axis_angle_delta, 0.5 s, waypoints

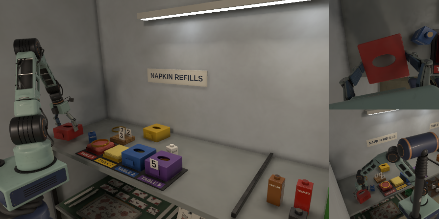R 399 390 83, 21 4 -98, 21 -98 0, 124. Base. Camera -323 -917 562, 77 58 -27, 60 -80 -3

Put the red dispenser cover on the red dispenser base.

position: 0.8 -8.9 5.9; rotation: -0.09 0.35 0.93 0.5; gripper: 11.9
base: 0.0 0.0 0.0
